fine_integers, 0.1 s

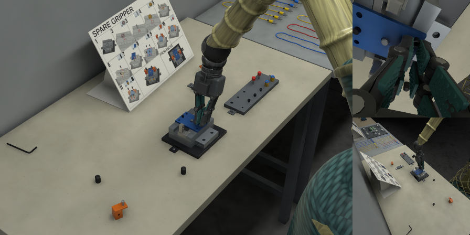R 701 -313 86, -5 29 -96, -98 -19 -1, 8. Base. Camera -110 747 1164, 51 -59 -63, -75 -66 0
70104,-31343,8585,-22578,18655,3283,782,0,0,0

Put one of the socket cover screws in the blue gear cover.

70843,-31340,8503,-16859,23450,2492,14,4,2,2
